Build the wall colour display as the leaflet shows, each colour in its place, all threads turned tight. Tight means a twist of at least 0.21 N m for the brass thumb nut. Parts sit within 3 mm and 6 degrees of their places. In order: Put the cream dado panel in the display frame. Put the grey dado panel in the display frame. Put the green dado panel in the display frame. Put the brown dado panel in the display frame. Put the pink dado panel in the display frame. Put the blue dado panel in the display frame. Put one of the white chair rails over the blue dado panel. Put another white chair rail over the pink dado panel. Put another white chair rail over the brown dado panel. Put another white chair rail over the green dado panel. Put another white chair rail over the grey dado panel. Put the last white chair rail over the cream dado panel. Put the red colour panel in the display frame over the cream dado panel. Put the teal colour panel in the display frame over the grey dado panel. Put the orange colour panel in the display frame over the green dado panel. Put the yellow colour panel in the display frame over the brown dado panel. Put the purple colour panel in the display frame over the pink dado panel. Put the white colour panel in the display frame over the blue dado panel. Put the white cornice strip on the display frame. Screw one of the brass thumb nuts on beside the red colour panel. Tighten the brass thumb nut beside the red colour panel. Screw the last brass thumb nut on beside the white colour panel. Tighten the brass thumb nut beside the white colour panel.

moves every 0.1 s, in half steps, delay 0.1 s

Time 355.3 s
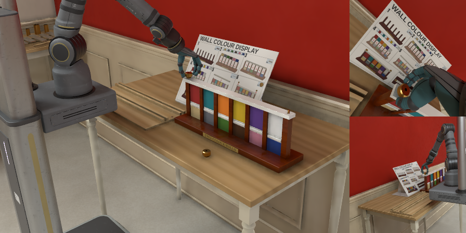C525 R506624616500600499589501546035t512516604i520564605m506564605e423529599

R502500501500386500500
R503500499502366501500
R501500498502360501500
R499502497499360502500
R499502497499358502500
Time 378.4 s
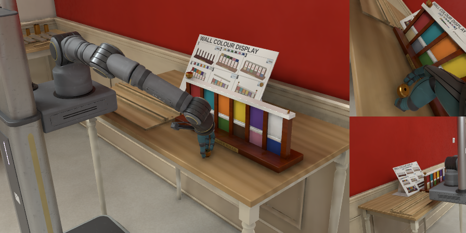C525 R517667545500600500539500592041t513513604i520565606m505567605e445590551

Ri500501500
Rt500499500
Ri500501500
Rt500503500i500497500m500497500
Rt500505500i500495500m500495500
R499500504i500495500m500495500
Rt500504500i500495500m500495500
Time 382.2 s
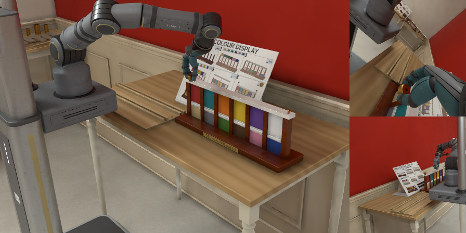C525 R507616584499600501452499588020t513522605i520554605m506555605e446559564

B503485500
B506474500
B508464500
B510455500
B512447500
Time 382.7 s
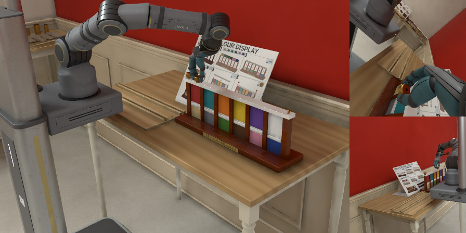C525 R517615577500600500452499588020t513522605i520554605m506555605e457559554

B514441499
B515436499
B515433500
B515432500
B515433500
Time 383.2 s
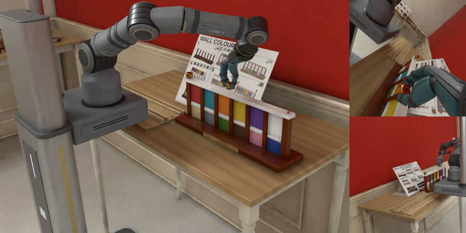C525 R543616556499600501452499588020t513522605i520554605m506555605e484559533

B515435500
B514439500
B513445500
B511452500
Rt502510497 B509461500
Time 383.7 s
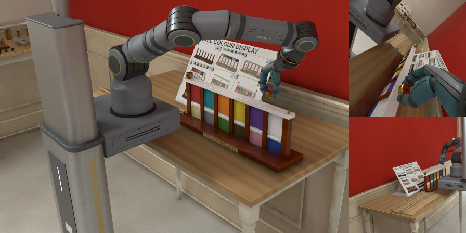C525 R569616535499600501452499588020t513522605i520554605m506555605e508559514

B507471500
B504481500
hold
hold
hold
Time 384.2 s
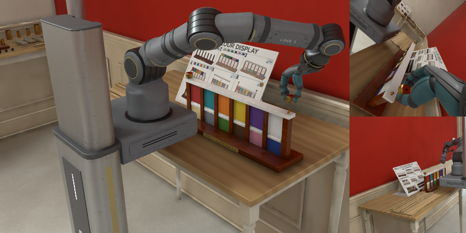C525 R578616528499600501452499588020t514522604i520555605m506555605e515559508

hold
hold
R504504501
R507510505
R507514503498498499500
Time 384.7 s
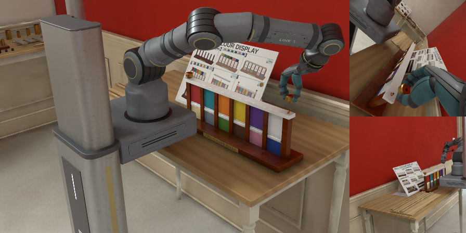C525 R577616529499600501452499588020t514522604i520555605m506555605e515559508

R506514502
hold
R501504503
hold
hold
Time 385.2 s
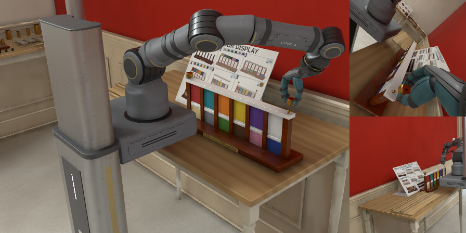C525 R578618529500600500451500587020t514522604i520555605m506555605e517561509

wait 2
R496502499
R494506498
R493508497
R493508497501502498500
R493508497
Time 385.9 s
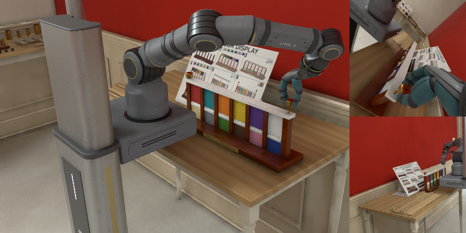C525 R577620529500600500451500587020t514522604i520555605m506555605e516560508

R493508497
R494508498t500510497
R498508499
R500510500
R499510502
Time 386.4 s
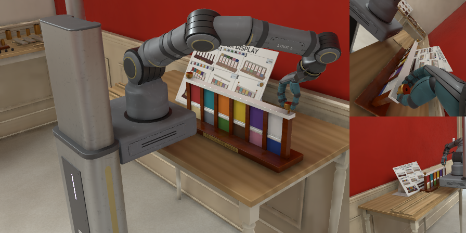C525 R576622528501600500452500588020t514522604i520555605m506555605e514560507

R499510502
R499510502
hold
hold
R501498503
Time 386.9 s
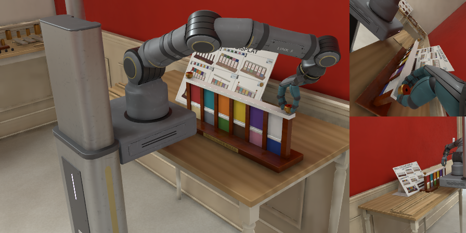C525 R576623528501600500452500588020t513521604i520553605m505554605e515561506

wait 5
R501500503499518502500t500512498
R501500503499542502500t500513498
R503500503499576502500t500513497
R503500503500604500500
R503500503500622500500
